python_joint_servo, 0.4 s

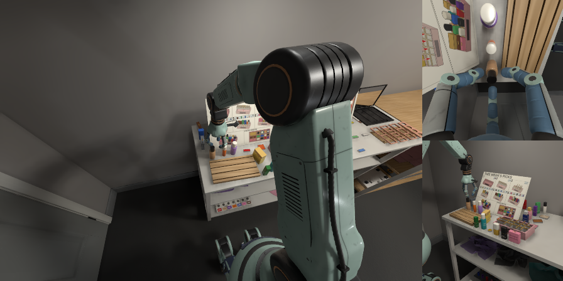R joints -6 24 99 -2 48 -140, 481 50 130, -1 -1 -100, -84 54 0, 37, tips 0 -26 147, 23 13 147, -23 14 146. Torso joints 249. Base. Camera 49 191 693, 62 -16 -77, -25 -97 0
arm.servo_j([-0.105, 0.416, 1.736, -0.029, 0.838, -2.449])
arm.gripper.move(0.037)
arm.move_thumb(0.000, -0.026, 0.147)
arm.move_index(0.023, 0.013, 0.147)
arm.move_middle(-0.023, 0.014, 0.146)
torso.move(0.249)
base.move(0.000, 0.000, 0.000)

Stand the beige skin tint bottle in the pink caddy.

arm.servo_j([-0.146, 0.431, 1.711, -0.036, 0.848, -2.448])
